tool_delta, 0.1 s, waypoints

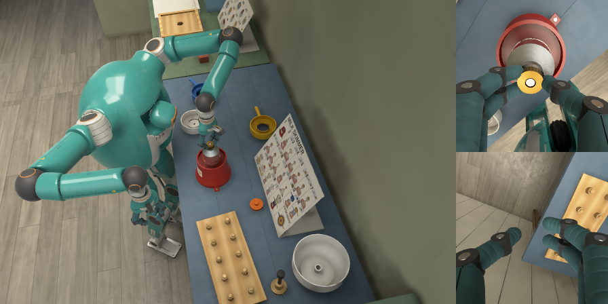R -301 1147 651, 0 100 1, 80 0 60, 24, tips 0 -21 145, 12 20 146, -12 20 146. L -126 1257 1061, 0 100 0, -64 0 -77, 20, tips 0 19 145, 12 -18 146, -12 -18 146. Base. Camera 1470, -3 78 63, 100 4 0

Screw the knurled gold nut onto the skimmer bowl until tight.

R500499501500500501501t500500500i500501500m500500500 L498499500500500553486t500490496i500508497m500509497 B500500500
